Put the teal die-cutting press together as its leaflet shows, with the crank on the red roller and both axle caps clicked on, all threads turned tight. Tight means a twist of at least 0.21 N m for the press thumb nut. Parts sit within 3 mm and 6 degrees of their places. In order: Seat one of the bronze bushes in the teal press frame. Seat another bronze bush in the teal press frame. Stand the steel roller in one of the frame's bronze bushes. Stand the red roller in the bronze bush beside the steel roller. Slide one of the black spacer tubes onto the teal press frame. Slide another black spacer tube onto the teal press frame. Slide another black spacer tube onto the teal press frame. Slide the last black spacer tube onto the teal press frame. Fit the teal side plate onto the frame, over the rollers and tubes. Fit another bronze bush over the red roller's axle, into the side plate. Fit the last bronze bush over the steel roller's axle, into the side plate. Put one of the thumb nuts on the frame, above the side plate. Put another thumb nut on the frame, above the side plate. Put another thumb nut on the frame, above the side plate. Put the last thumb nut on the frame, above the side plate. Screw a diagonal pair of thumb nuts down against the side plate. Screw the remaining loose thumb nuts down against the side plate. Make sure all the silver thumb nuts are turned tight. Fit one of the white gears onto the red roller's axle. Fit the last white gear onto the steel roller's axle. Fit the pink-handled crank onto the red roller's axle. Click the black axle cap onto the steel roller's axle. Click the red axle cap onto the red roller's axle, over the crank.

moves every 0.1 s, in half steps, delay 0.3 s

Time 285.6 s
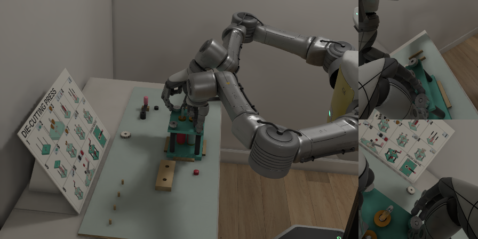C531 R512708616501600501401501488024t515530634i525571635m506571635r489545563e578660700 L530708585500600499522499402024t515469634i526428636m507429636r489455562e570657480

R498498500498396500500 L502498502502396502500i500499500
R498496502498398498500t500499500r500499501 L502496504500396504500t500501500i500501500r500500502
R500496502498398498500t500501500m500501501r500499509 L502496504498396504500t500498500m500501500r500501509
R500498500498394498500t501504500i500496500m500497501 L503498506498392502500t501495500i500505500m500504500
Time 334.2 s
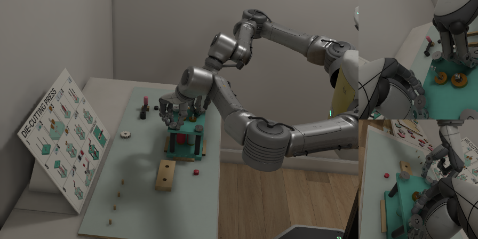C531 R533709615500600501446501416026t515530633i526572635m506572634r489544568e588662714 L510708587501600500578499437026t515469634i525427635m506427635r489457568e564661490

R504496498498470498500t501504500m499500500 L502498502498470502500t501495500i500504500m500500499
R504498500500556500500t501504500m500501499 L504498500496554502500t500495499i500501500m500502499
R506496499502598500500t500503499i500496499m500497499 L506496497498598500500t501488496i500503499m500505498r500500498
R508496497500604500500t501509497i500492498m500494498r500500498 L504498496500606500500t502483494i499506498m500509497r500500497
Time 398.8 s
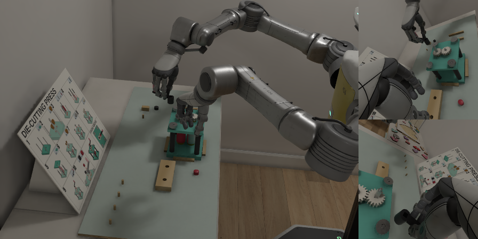C531 R502696616493600501450497413009t516537634i525562635m507562635r489547560e580650700 L523685546500600501555500417030t515472634i526427635m507426635r489456571e595642459

R528476457500464502500t500516494
R526486459498464500500t500516494
R519502472498472500500t500516494
R513512485500484500500t500517495
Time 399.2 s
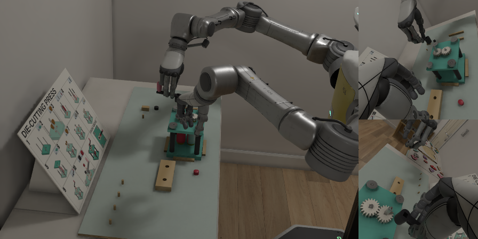C531 R507690607492600499476497403009t516537634i525562635m507562635r489547560e576650694 L523685545500600501555500417030t515472634i526427635m507426635r489456571e595642459

R508510495500494500500t500517495
Rt499517495
Rt499517494
Rt499517494
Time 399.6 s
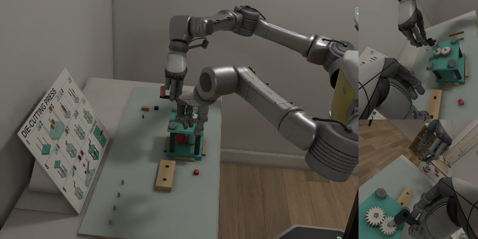C531 R510691602492600498490497401009t516537634i525562635m507561635r489547560e574652691 L523685545500600501555501417030t515472634i526427635m507426635r489456571e595642459

Rt499517494
R504502502t499516494
R504508504502502502500t499516494
R504514504t499517494
R504516502500500502500t499517495
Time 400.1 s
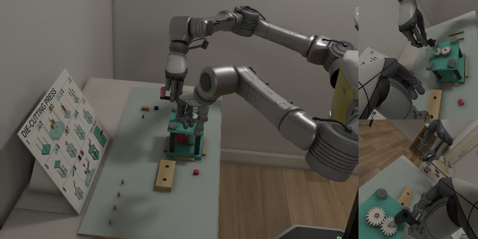C531 R510692602492600498490497401009t516537634i525562635m507561635r489547560e574653691 L523685545500600501555501417030t515472634i526427635m507426635r489456571e595642459

R502516502t499516495
R502512502t499516494e500504500
R502506502t499517494
Rt499517494
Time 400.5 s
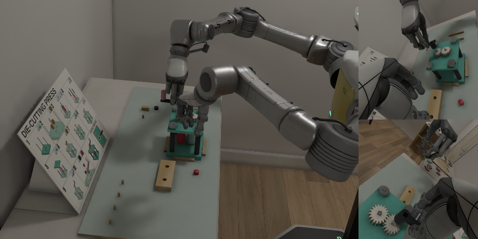C531 R510695602491600499489498401009t516536634i525562635m507561635r489547560e574654692 L523685545500600501555501417030t515472634i526427635m507426635r489456571e595642459

Rt498516495
Rt498516495
R502500502t498516495
R502512502t498517495
R502524502t498517495
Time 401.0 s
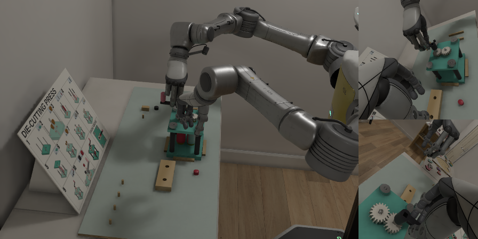C531 R510696602491600499489498401009t516536634i525562635m507561635r489547560e574654692 L523685545500600501555501417030t515472634i526427635m507426635r489456571e595642459

R502522502t498517494
R504514502t498517494
R504504502t498517494
Rt498517494
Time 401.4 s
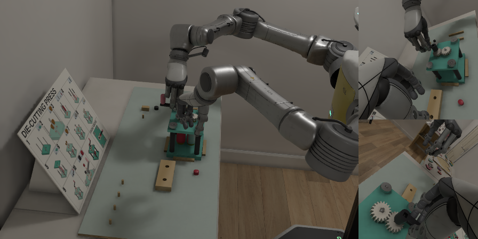C531 R510700602491600499489498401009t516536634i525562635m507561635r489547560e574656692 L523685545500600501555501417030t515472634i526427635m507426635r489456571e595642459

Rt498517494
R502498502t498517494
Rt498512496i499494498m500494497
Rt499504499i500498499m500498499
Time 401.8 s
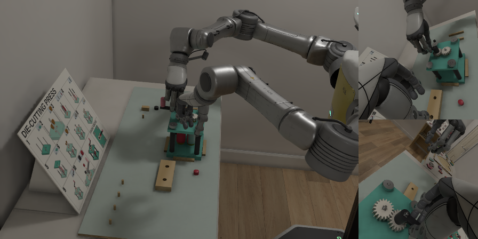C531 R510701602491600499489498401009t516536634i525562635m507561635r489547560e574657693 L523685545500600501555501417030t515472634i526427635m507426635r489456571e595642459

Rt500499500i500501500m500501500
hold
Ri500501500m500501500
Rt500499500i500501500
Rt500497500i500503500m500503500
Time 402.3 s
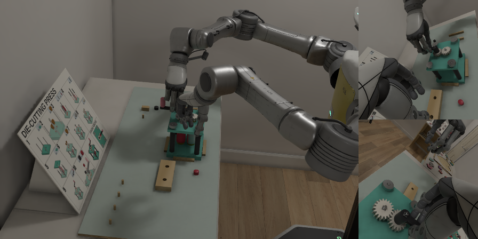C531 R510701602491600499489498401012t516535634i525563635m507563636r489547560e574657693 L523685545500600501555501417030t515472634i526427635m507426635r489456571e595642459

Rt499496500i500504500m500504500
Rt500497500i500504500r500499501
Rt500500499m500503500r500498505
Rt500501500r500499506
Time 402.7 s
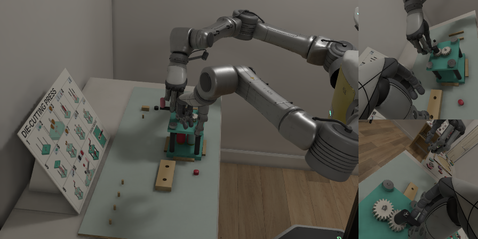C531 R510701602491600499489498401016t516533634i525565635m507565636r489547560e574657693 L523685545500600501555501417030t515472634i526427635m507426635r489456571e595642459

R502496502i500501500r500499506
Rm500501500r500499505
R502496502r500498505
R502490502
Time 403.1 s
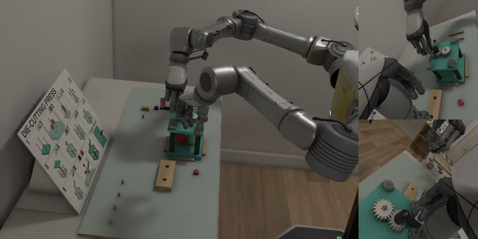C531 R510701602491600499489498401020t515532634i525568635m507568636r489545565e574657692 L523685545500600501555501417030t515472634i526427635m507426635r489456571e595642459

R503470506
R499450514500502500500t500498500i500502500m500502500
R493436537t499496500i500505500m500505500
R486440562500504498500i500504500m500504500e511474513
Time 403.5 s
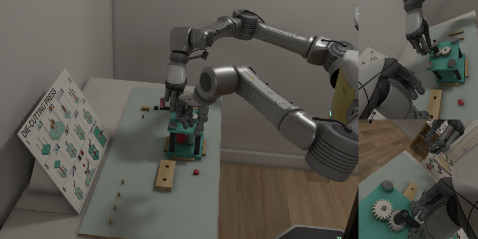C531 R510700602491600498489498401021t515532634i525569635m507569636r489543571e574655692 L523685545500600501555501417030t515472634i526427635m507426635r489456571e595642459

R479476578500506496500e512492521
R478520583502506496500e510518525
R478548583502506496500e511530527
R478556583502506496500e510532525
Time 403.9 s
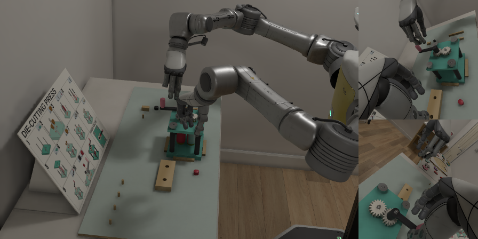C531 R508688611491600498487497401029t515528634i525573635m507573636r489543571e577651696 L523685545500600501555501417030t515472634i526427635m507426635r489456571e595642459

R482558580500506496500e508536523
R481558578500506498500e506534520
R479558578502506498500
R479558578502506498500
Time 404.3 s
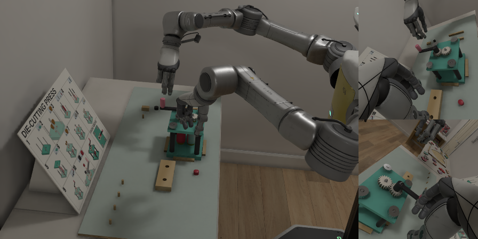C531 R503698629495600499483498402029t515528634i525573635m507574636r489543571e580657703 L523685546500600501555501417030t515472634i526427635m507426635r489456571e595642459

R480560580502506496500
R480558580502506496500
R481556578500506498500
R481554574500506498500
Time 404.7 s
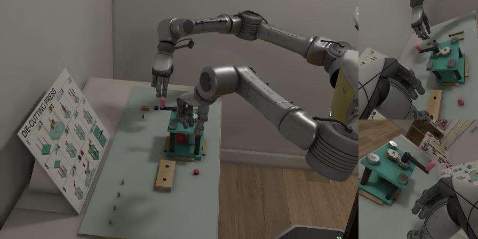C531 R498711646497600500478499402029t515528634i525573635m507574636r489543571e582665706 L523685546500600501555501417030t515472634i526427635m507426635r489456571e595642459

R486546562502504498500e493522491
R490534543e493512489
R496516522502502500500
hold
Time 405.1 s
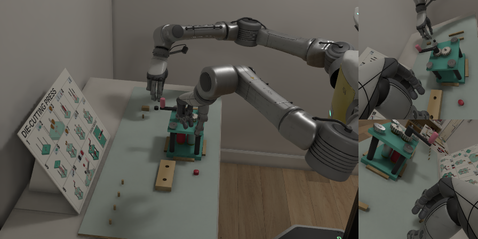C531 R493723662500600499474499403029t515528634i525573635m507574636r489543571e582671707 L523685546500600501555500417030t515472634i526427635m507426635r489456571e595642459

hold
hold
R502498500
hold
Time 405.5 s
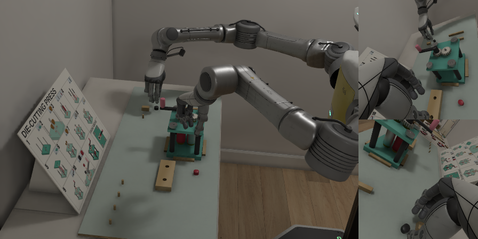C531 R492727666500600500473500404029t515528634i525573635m507574636r489543571e581672706 L523685546500600501555501417030t515472634i526427635m507426635r489456571e595642459

R502512500
R502536500500500502500
R502546500
R502540502
R502524500t501505500i500497500m500496500
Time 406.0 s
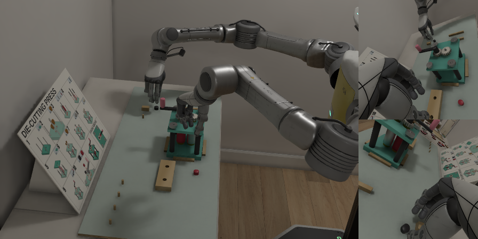C531 R492729666500600500473500404029t515528634i525573635m507574636r489543571e581674706 L523685546500600501555501417030t515472634i526427635m507426635r489456571e595642459

R504510498t501506500i500496500m500494500
R504502500t501506500i500496500
Rt501505500i500495500m500494500
Rt501504500i500495500m500494500
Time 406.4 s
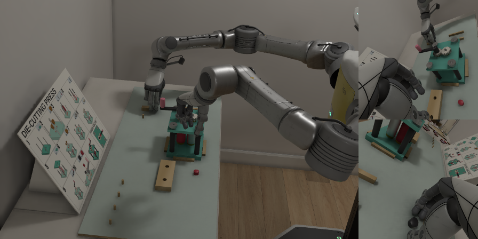C531 R492737666500600500473500404025t515530634i525572635m507572636r489543571e581677706 L523685546500600501555500417030t515472634i526427635m507426635r489456571e595642459

Rt501505500i500495500m500494500
R502498498t501506500i500495500m500494500
R502494498t500502499i500495500m500494499
R502488500t501505499i500499500m500498499
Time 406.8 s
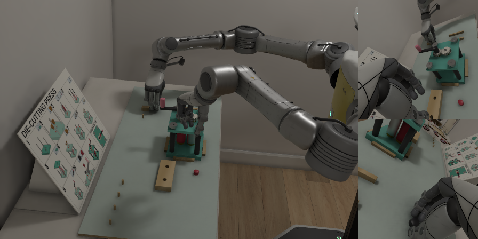C531 R492737667500600500473500404014t516534635i525566635m507564636r489543571e581677706 L523685546500600501555501417030t515472634i526427635m507426635r489456571e595642459

R504478502t501510497i499497499m499497498r500501499
R504472500t502516495i499496498m499496497r500500497
R502470500t502515495i499494497m499494496r500500497
R502476500t501514496i499492497m500493497r500500497
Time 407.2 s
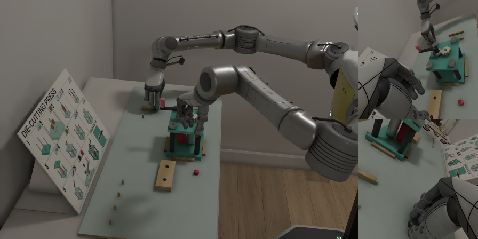C531 R492735666500600500473500404011t516535635i526564636m507561636r489543571e582676706 L523685546500600501555500417030t515472634i526427635m507426635r489456571e595643459

Rt501512497i498490497r500500497
Rt501512497m500495499r500500497
Rt501513496r500500497
Rt501514496m500496498r500501497
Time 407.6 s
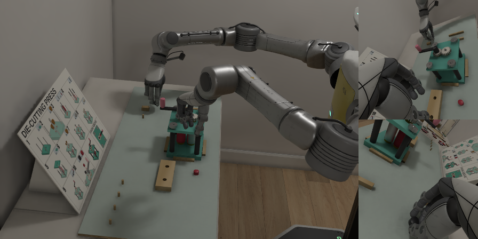C531 R492730666499600500473500404008t517538634i526565636m506560635r489544567e582674706 L523685546500600501555501417030t515472634i526427635m507426635r489456571e595642459

Rt501513496r500501497
Rt501513496r500501497
Rt501513496r500501498
Rt501513496
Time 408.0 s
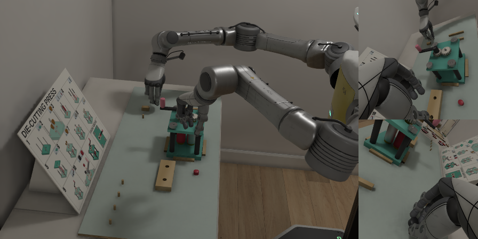C531 R492730666500600500473500404008t516538635i526565636m506559635r489544563e582674706 L523685546500600501555500417030t515472634i526427635m507426635r489456571e595642459

R504498500t501513496r500502499
Rt500513496
Rt500513496
R504496498t500513496
R514482479t500513496e498488500
R526466455t500513496e505478508 Le494498505
